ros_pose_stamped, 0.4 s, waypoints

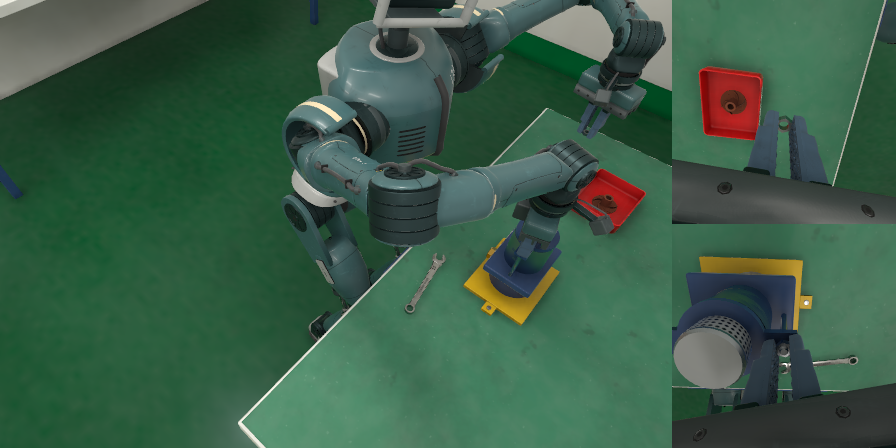R 406 -64 190, 1 0 -100, 27 -96 0, 12. L 359 257 234, 0 0 -100, -99 14 0, 12. Base. Camera 488 -670 912, -41 45 -79, 74 68 0
right_pose: {position: {x: 0.4061, y: -0.0638, z: 0.1900}, orientation: {x: 0.991, y: 0.135, z: 0.004, w: 0.001}}
right_gripper: {position: 0.0121}
left_pose: {position: {x: 0.3586, y: 0.2570, z: 0.2338}, orientation: {x: -0.654, y: 0.757, z: 0.001, w: 0.000}}
left_gripper: {position: 0.0121}
base: {forward: 0.0000, left: 0.0000, turn_left: 0.000}

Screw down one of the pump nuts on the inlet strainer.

right_pose: {position: {x: 0.4055, y: -0.0631, z: 0.1909}, orientation: {x: 0.940, y: -0.341, z: 0.001, w: -0.001}}
right_gripper: {position: 0.0001}
left_pose: {position: {x: 0.3589, y: 0.2567, z: 0.2338}, orientation: {x: -0.654, y: 0.757, z: 0.001, w: 0.000}}
left_gripper: {position: 0.0003}
